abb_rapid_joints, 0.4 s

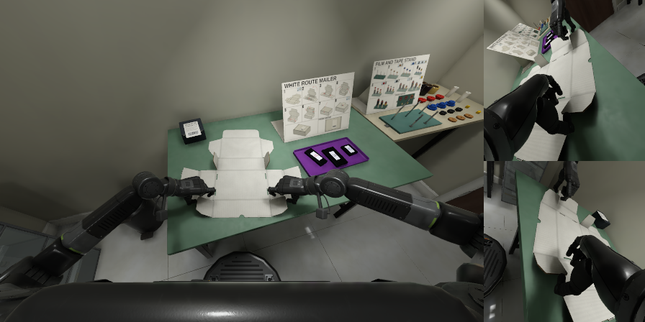R joints 40 61 -72 114 79 -33 -29, 349 -155 42, 5 13 -99, 36 92 14, 27, tips 16 18 106, 16 75 108, 6 44 74, -10 40 66, -21 39 60. L joints 10 48 -31 115 70 -55 -36, 345 154 44, 6 -12 -99, -38 92 -14, 26, tips 16 -18 106, 16 -75 108, 6 -43 74, -10 -40 66, -21 -39 60. Torso joints 358. Base. Head 0 52. Camera 67 -1 644, 62 0 -79, 0 -100 0
T_ROB_R: MoveAbsJ [40.1,61.3,-72.0,113.5,78.6,-33.0,-29.3], vmax, fine, tool0;
T_ROB_R: g_MoveTo 26.5;
T_ROB_R: Set_thumb [15.7,17.7,106.4];
T_ROB_R: Set_index [16.4,74.9,107.6];
T_ROB_R: Set_middle [6.3,43.5,74.4];
T_ROB_R: Set_ring [-10.1,40.3,66.2];
T_ROB_R: Set_little [-20.8,38.8,59.7];
T_ROB_L: MoveAbsJ [9.6,47.9,-31.1,115.0,69.6,-54.8,-35.9], vmax, fine, tool0;
T_ROB_L: g_MoveTo 25.9;
T_ROB_L: Set_thumb [15.7,-18.2,106.2];
T_ROB_L: Set_index [16.4,-74.9,107.6];
T_ROB_L: Set_middle [6.3,-43.4,74.4];
T_ROB_L: Set_ring [-9.9,-39.9,65.9];
T_ROB_L: Set_little [-21.2,-39.4,60.1];
Set_torso [358.3];
Set_base [0.0,0.0,0.0];
Set_head [-0.1,51.5];

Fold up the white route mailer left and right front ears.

T_ROB_R: MoveAbsJ [42.8,57.4,-72.4,117.2,69.7,-36.4,-17.0], vmax, fine, tool0;
T_ROB_R: g_MoveTo 22.7;
T_ROB_R: Set_thumb [17.9,21.1,105.6];
T_ROB_R: Set_index [16.1,74.7,107.8];
T_ROB_R: Set_middle [6.3,43.5,73.8];
T_ROB_R: Set_ring [-10.2,40.4,66.7];
T_ROB_R: Set_little [-20.4,38.8,59.6];
T_ROB_L: MoveAbsJ [13.2,43.8,-33.5,118.4,63.7,-58.8,-27.8], vmax, fine, tool0;
T_ROB_L: g_MoveTo 22.9;
T_ROB_L: Set_thumb [17.7,-21.3,104.2];
T_ROB_L: Set_index [16.1,-74.7,107.8];
T_ROB_L: Set_middle [6.3,-43.4,73.8];
T_ROB_L: Set_ring [-10.0,-39.9,66.0];
T_ROB_L: Set_little [-20.4,-39.8,60.4];
Set_head [0.1,51.5];
